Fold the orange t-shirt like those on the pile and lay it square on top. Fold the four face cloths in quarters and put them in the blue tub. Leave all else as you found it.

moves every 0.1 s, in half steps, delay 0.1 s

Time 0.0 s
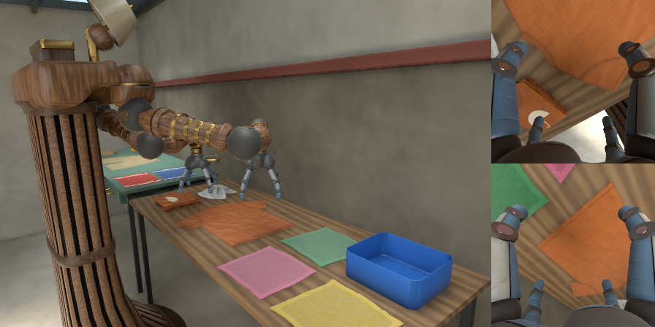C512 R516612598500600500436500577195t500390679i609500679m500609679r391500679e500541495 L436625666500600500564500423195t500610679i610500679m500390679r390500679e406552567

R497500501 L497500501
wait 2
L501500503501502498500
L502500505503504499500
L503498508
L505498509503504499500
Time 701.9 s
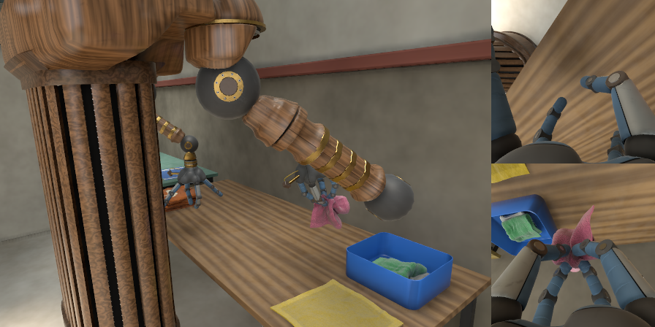C512 R574602530542589517531468590018t500481677i516495675m504518677r486504675e584566427 L437630611500600500447500585044t500532679i646500657m500468679r356500659e358494597

R548496470501536498500t500507497i493506497m496490495r505496497e537444498
R545498471501536498500e530452499
R545500471500536496500r506496497e522458500
R545502471500534496500e519462502
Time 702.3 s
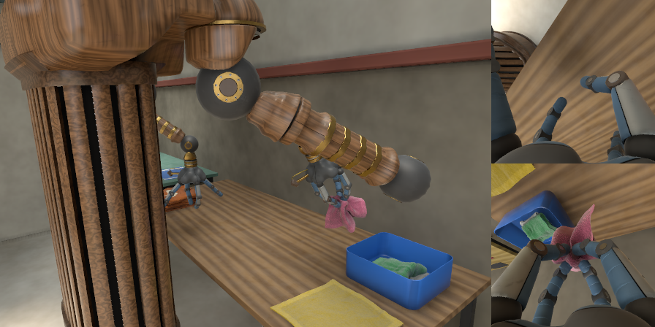C512 R584601524547588506553466578020t500480678i516494676m504519677r484504676e592555426 L437630611500600500447500585044t500532679i646500657m500468679r356500659e358494597

R543502472499534497500i491506496e518462504
R543502472497534496500r508496496e517464506
R542502474497534496500t500509495i490506496m496487494r509496495e517462506
R540504473499532497500e515462505
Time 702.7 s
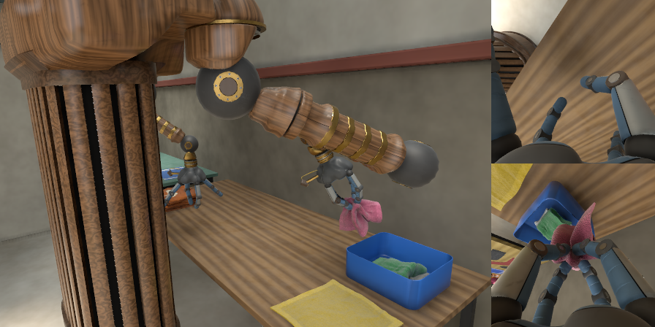C512 R594601518550586492570465562020t500480678i516494676m504519677r484504676e596546426 L437630611500600500447500585044t500532679i646500657m500468679r356500659e358493597

R540504473500532496500e514464503
R540506473500530496500i491506496m496489494r508496496e513464504
R538506472499530497500e512466503
R538506472499530497500i490506495m496487493r509496495e513462502
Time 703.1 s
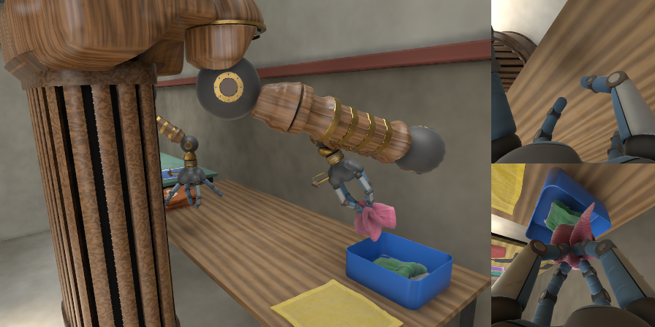C512 R603603512549585480582463544019t500480678i516494676m504519678r484504676e599538427 L437630611500600500447500585044t500532679i646500657m500468679r356500659e358494597

R537506469499528497500e513460502
R537506469499526497500i491506496m496489494r508496496e511464501
R537506469499526497500t500511494i488506494m496486492r511496494e510464498
R538506467499526497500t500513493i486506492m496483490r513496492e509464500
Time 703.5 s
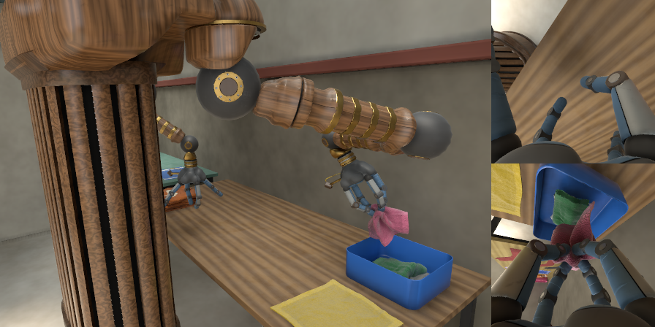C512 R612604506545584469588462527019t500480678i516494676m504519678r484504676e602530427 L437630611500600500447500585044t500532679i646500657m500468679r356500659e358494597

R536508467499524497500t500514492i483506491m496480489r516496491e509464500
R535514466497522496500t500516491i480506489m496478487r518496489e507466504
R535516466497522496500t500518489i478506487m495476485r520496487e506464505
R535522466497520496500t500519489i477506486m495474484r521496486e505470504
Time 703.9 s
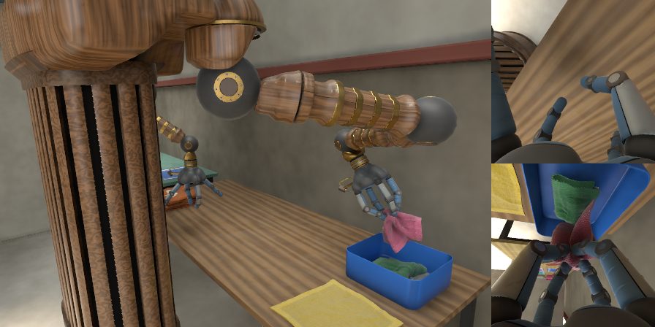C512 R620606499541582460591460511018t500480678i516494675m505518677r486504676e603523427 L437629611500600500447500585044t500532679i646500657m500468679r356500659e358494597

R535524464497518496500e504478502
R533526465497516496500e501496498
R529526467497516496500e499508493
R527526468497514496500e498514495
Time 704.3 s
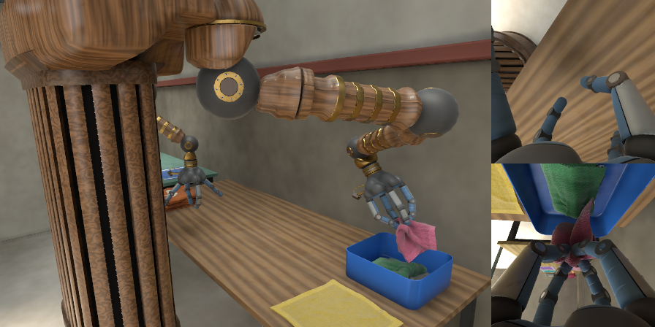C512 R627611491538580453591458500017t500481678i516494675m506517677r486504675e604518427 L437629611500600500447500585044t500532679i646500657m500468679r356500659e358494597

R524520474499512497500e499510493
R511510486e499506497
R503504495
R499500497
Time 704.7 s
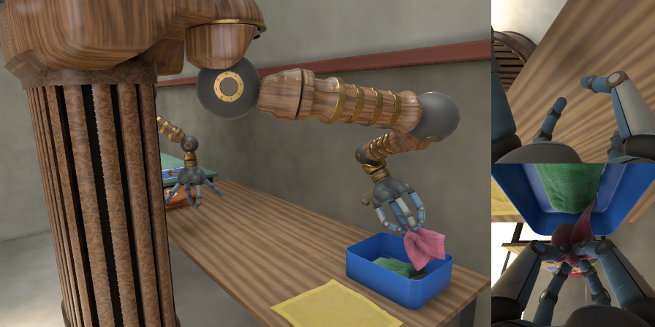C512 R631615487535579450590457495017t500481678i516493675m506517677r487504675e604520426 L437629611500600500447500585044t500532679i646500657m500468679r356500659e358493597

hold
hold
hold
hold
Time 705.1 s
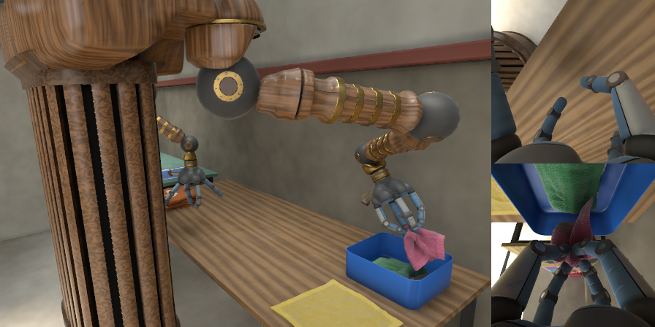C512 R631615487535579450590456495017t500481678i516493675m506517677r487504675e604520426 L437630611500600500447500585044t500532679i646500657m500468679r356500659e358493597

hold
hold
hold
hold
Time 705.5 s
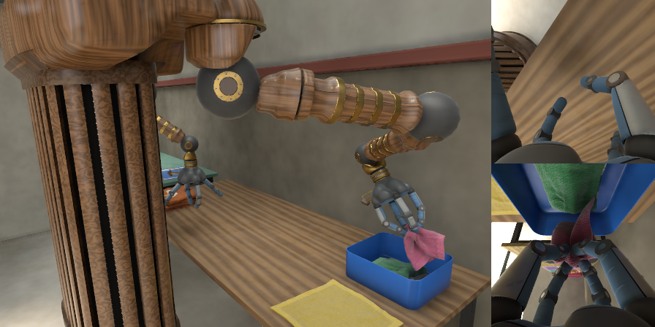C512 R631615487535579450590456495017t500481678i516493675m506517677r487504675e604520425 L437630611500600500447500585044t500532679i646500657m500468679r356500659e358493597

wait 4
R499510497
R502518496
R502524496
R501526498502500501500
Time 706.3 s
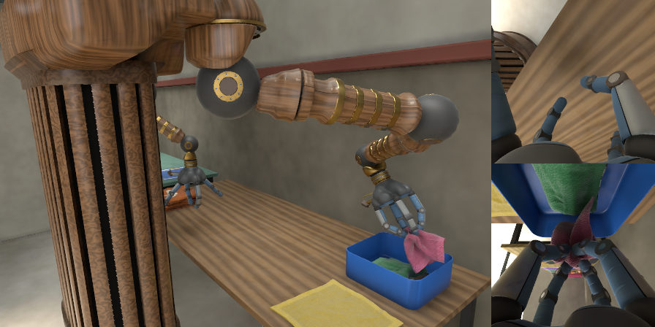C512 R632617487535579450590456495017t500481678i516493675m506517677r487504675e604521426 L437630611500600500447500585044t500532679i646500657m500468679r356500659e358493597

R501530498504500502500
R501530498505502503500
R494532504507502504500
R490532511509500504500
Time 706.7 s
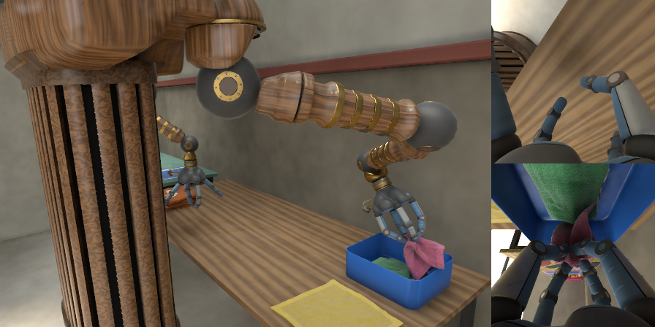C512 R632623487533581452591458493017t500481678i516493675m506517677r487504675e603525425 L437630611500600500447500585044t500532679i646500657m500468679r356500659e358493597

R488532516510500507500e496514498
R483530521512500508500e496514503
R479530525512500508500
R478530527513500506500
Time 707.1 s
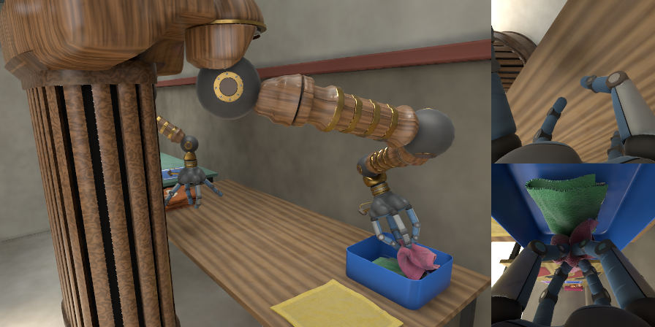C512 R628630492529586458593464491017t500480678i516493676m506517677r487504675e602529425 L437629611500600500447500585044t500532679i646500657m500468679r356500659e358494597

R480526523513500506500
R481524520512500508500
R486522515512500508500
R489520514514500509500
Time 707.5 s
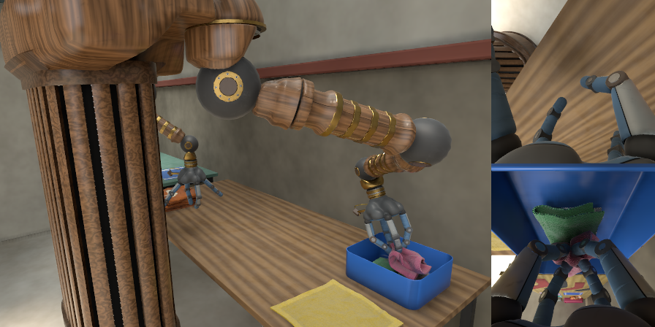C512 R624636497524590465595470488017t500480679i516493676m506517677r487504675e601534425 L437630611500600500447500585044t500532679i646500657m500468679r356500659e358493597

R489518513512500508500i476507485
R490516511511502505500
R491512509511500505500e500506491
R491510509510500507500
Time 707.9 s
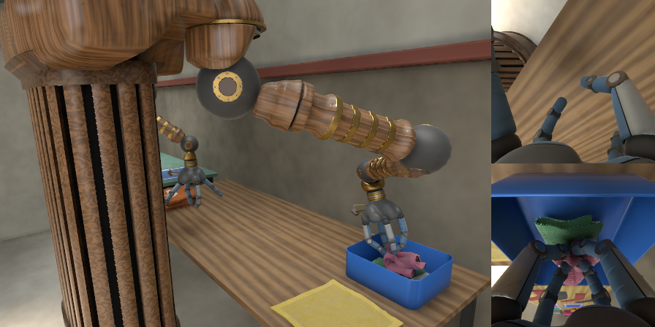C512 R622640501520594472596476486017t500480679i516493676m506516677r487504675e600537423 L437630611500600500447500585044t500532679i646500657m500468679r356500659e358493597

R495510506508500506500
R496508505506500505500
R497504501
hold
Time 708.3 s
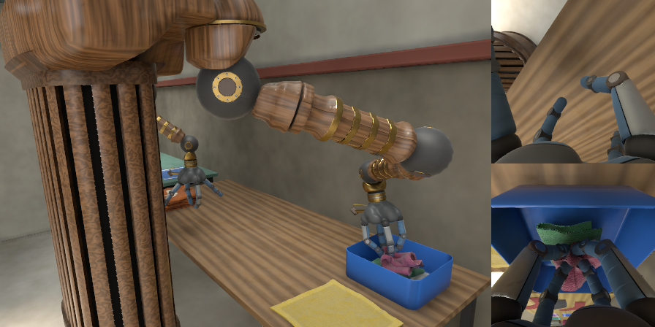C512 R621642502516596477597480485017t500480679i516493676m506516676r487504675e600539421 L437629611500600500447500585044t500532679i646500657m500468679r356500659e358494597

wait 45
R497504501504500502500
R494508504507500504500
R492512507509500504500
R491514509508500506500
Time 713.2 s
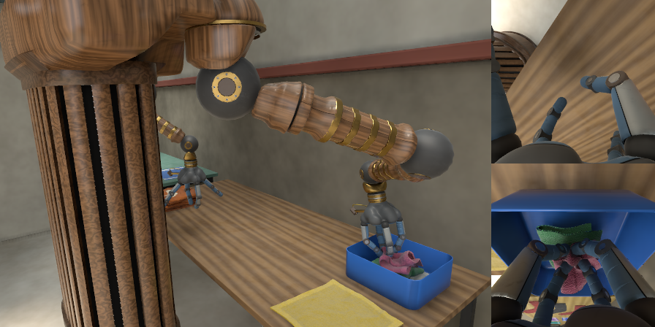C512 R620643503514597480597482485017t500480679i516493676m506516676r487504675e599540420 L437630611500600500447500585044t500532679i646500657m500468679r356500659e358494597

R490514511510500507500
R490514511510500507500
R492514507508502506500i476507485
R494512504507502504500
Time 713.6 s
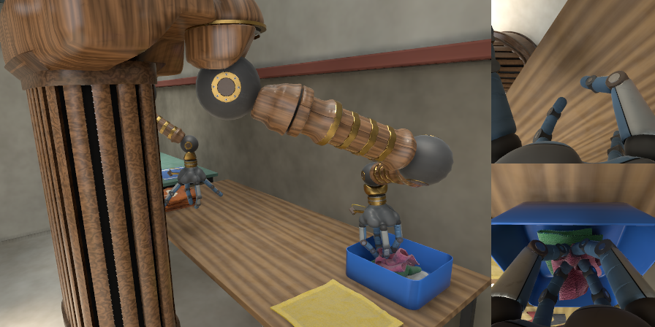C512 R618646506510598486598488484017t500480679i516493676m506516676r487503674e598543418 L437630611500600500447500585044t500532679i646500657m500468679r356500659e358494597

R496506503505500503500t500517490i479507488m494479488r516497490
Rt500515491i482507490m494482490r513497492
Rt500517490i480507488m494480488r516497490
Rt500519489i477507486m494477486r518497489
Rt500520488i476507485m494476485r520497487
hold
R499502497504500502500t500515491i483507490m494483490r513497492
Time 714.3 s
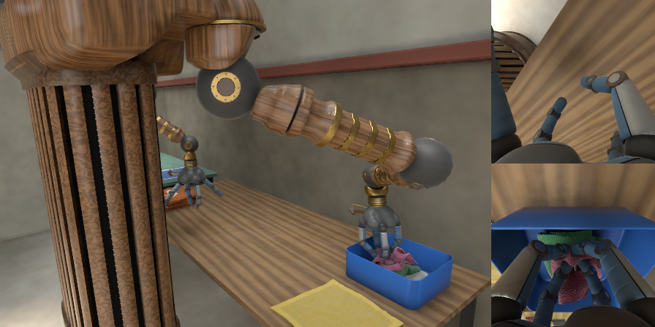C512 R617646507508599488598490483017t500480679i516493676m506516676r487503674e598544417 L437630611500600500447500585044t500532679i646500657m500468679r356500659e358494597

R499500497t500505497i496507498m494496498r500497500
R499498497504500502500t500496500i508507502m494508502r489497504
R498498499505500504500t500497500i507508503m493507503r489496505
R499498497t500493500i512508503m494511502r484496504
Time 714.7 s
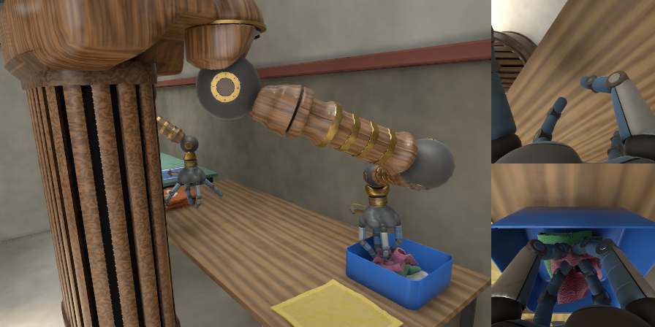C512 R617646507507599490598491483024t500477679i520495677m503521678r482503676e598544416 L437630611500600500447500585044t500532679i646500657m500468679r356500659e358494597

R499498497504502502500t500496500i508506502m496506501r489497503
R499496497505500503500t500492499i511504500m497511500r486497501e503494490
Rt500498499i503500499m499506500r491498501
R501496498504500502500t500495500i505498500m500511500r488499501
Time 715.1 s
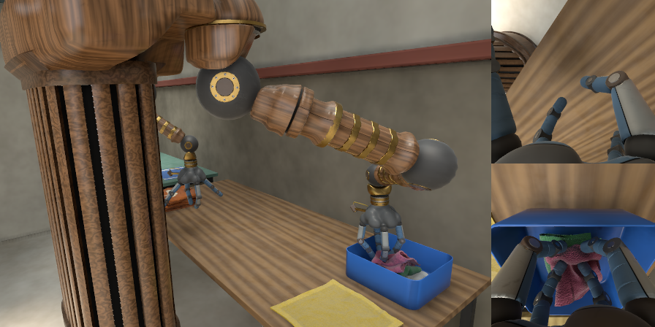C512 R617645507505600493598494483040t500470679i531503679m498530679r469499679e598544414 L437629611500600500447500585044t500532679i646500657m500468679r356500659e358493597

R498498499504500502500i502497500
R499498497504500502500t500495500i504498500m501510500r491501500
R499498497503500504500m502502500
R501496498503500504500t500495500i505500500m502501500r493501499
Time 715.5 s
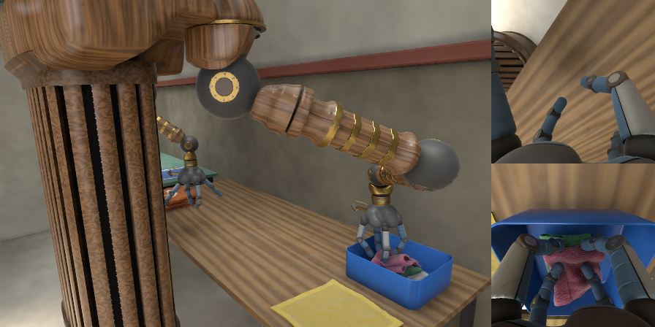C512 R617644507504600495598496483054t500466679i534500679m499539679r459499679e598544412 L437630611500600500447500585044t500532679i646500657m500468679r356500659e358494597

R501494498504500502500r496501499
R499488497504500502500
R500480496504500502500r504501500
R501470494r506500500
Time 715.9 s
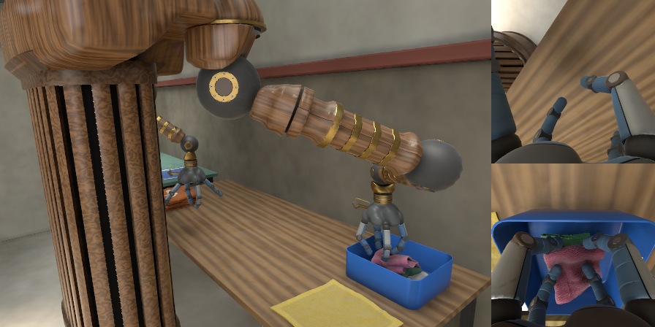C512 R617642507502600497598498483058t500462679i538500679m500539679r455500678e598544411 L437630611500600500447500585044t500532679i646500657m500468679r356500659e358494597

R501464494504500502500
R501460494r504500500
R499458493503500504500e508478488
R494458495e509476491
